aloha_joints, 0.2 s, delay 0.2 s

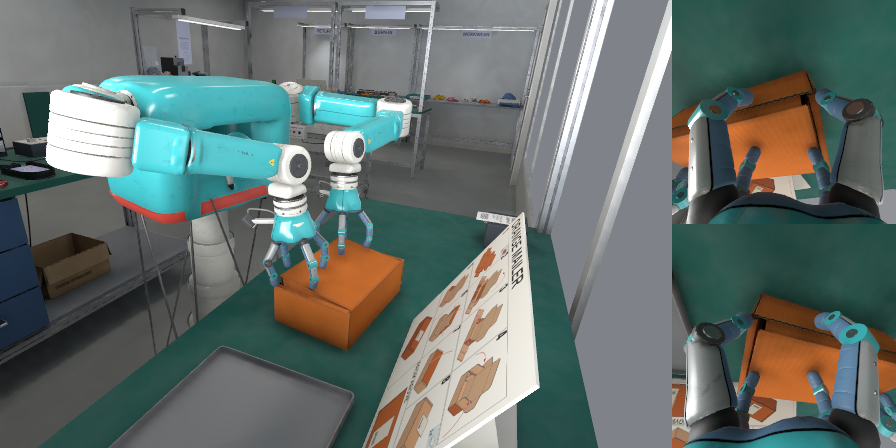R joints 87 48 -86 113 84 -71 16, 423 -121 99, 10 8 -99, 37 92 11, 89, tips 0 -51 123, 51 0 123, 0 51 123, -53 0 123. L joints 85 35 -79 107 81 -78 31, 410 48 100, 10 -8 -99, -51 85 -12, 89, tips 0 51 123, 51 0 123, 0 -51 123, -52 0 123. Torso joints 409. Base. Camera 857 -648 475, -52 77 -37, 82 57 5
[1.479, 0.612, -1.386, 1.866, 1.407, -1.364, 0.534, 0.71, 0.000, 0.051, 0.123, 0.051, 0.000, 0.123, 0.000, -0.051, 0.123, -0.052, 0.000, 0.123, 1.516, 0.841, -1.497, 1.965, 1.460, -1.235, 0.272, 0.71, 0.000, -0.051, 0.123, 0.051, 0.000, 0.123, 0.000, 0.051, 0.123, -0.053, 0.000, 0.123, 0.409, 0.000, 0.000, 0.000]

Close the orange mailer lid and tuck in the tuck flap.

[1.477, 0.554, -1.379, 1.777, 1.512, -1.425, 0.599, 0.71, 0.000, 0.052, 0.124, 0.051, 0.000, 0.123, 0.000, -0.052, 0.123, -0.052, 0.000, 0.123, 1.522, 0.778, -1.504, 1.889, 1.559, -1.310, 0.347, 0.71, 0.000, -0.051, 0.123, 0.052, 0.000, 0.123, 0.000, 0.051, 0.123, -0.051, 0.000, 0.123, 0.409, 0.000, 0.000, 0.000]
